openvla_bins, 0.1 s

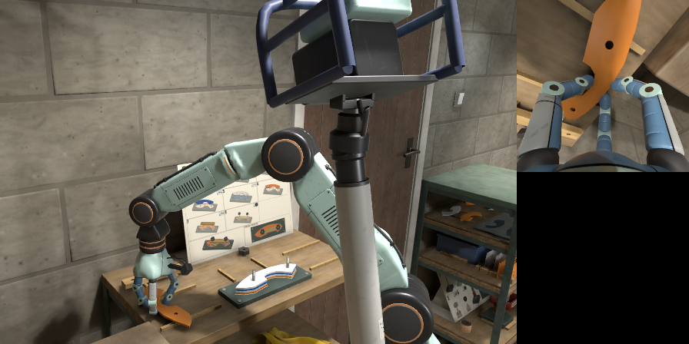R -247 321 1069, -1 96 27, -78 16 -60, 24, tips 0 -23 147, 15 12 144, -13 12 144. Base. Camera 1480, 2 -96 -27

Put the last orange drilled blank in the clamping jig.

141 113 132 128 131 129 15 128 128 128 128 128 128 128 128 128 128 128 128
